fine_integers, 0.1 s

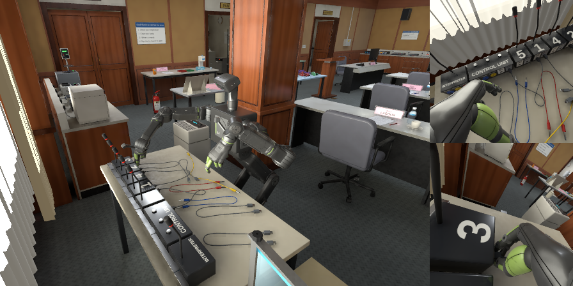R 580 -309 844, 15 -10 -98, -34 -94 5, 7, tips 13 34 125, 26 56 127, 7 57 126, -10 42 56, -22 41 51. L 381 344 1078, -33 -36 -87, -93 -1 36, 96, tips 15 12 123, 23 -106 124, 6 -106 125, -10 -40 66, -21 -39 60. Base. Camera 979 1201 1642, -52 -76 -40, -83 56 0
57993,-30900,84424,30103,-5135,2525,701,1306,3433,12498,2644,5554,12704,671,5714,12607,-1013,4250,5600,-2167,4135,5093,38075,34446,107769,19353,-17853,19,9600,1513,1228,12299,2323,-10559,12427,595,-10620,12529,-973,-4028,6625,-2148,-3852,5987,0,0,0

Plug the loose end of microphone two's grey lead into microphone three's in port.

57788,-30889,84320,30131,-5155,2431,0,1953,7030,10810,1902,3455,11756,478,3835,11629,-1027,4275,5567,-2093,4048,5164,38013,34453,107788,19357,-17867,45,9600,1509,1198,12309,2257,-10567,12423,549,-10621,12529,-974,-4034,6609,-2130,-3852,5980,-32,-5,-8
